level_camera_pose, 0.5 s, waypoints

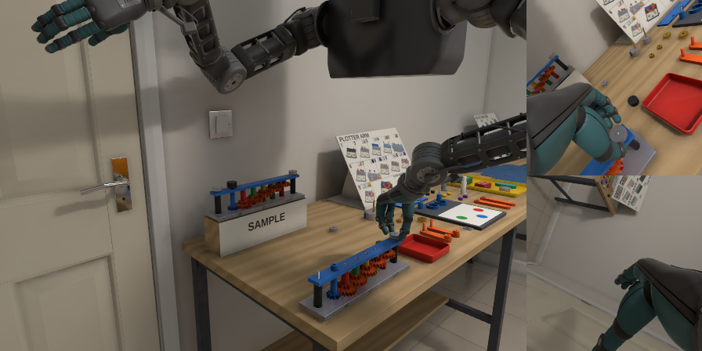R -322 -84 663, -87 44 21, -16 15 -97, 96, tips 15 -12 123, 21 106 124, 4 106 125, -13 107 122. L 323 357 860, 0 100 0, 35 0 -94, 32, tips 15 -23 124, 24 -70 126, 6 -70 125, -10 -40 66. Base. Camera 451, 0 23 97, 100 2 0
R419479416413544521484515403096t500500500i500500500m500500500r500500500 L581589465500600500535500406032t500500500i500500500m500500500r500500500 B500500500

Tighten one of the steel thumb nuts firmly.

R420479416 L581590465500600500519500402008t501487498i499507499m500510499
